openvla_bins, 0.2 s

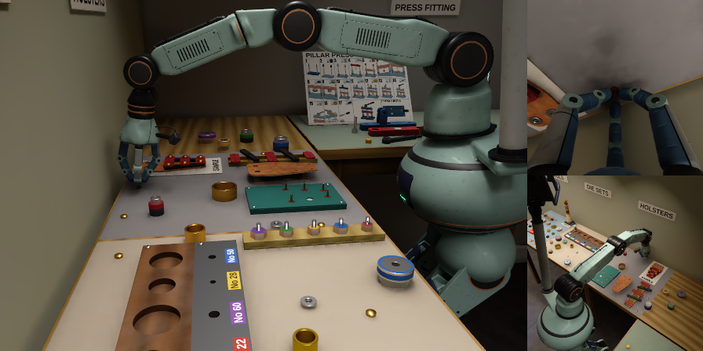R -300 5 1042, -14 94 32, -73 12 -67, 14, tips 0 -15 147, 13 7 146, -13 8 147. Base. Camera 379, 0 -94 -33

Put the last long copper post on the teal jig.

128 131 129 128 128 128 8 128 130 128 126 127 128 130 127 128 128 128 128
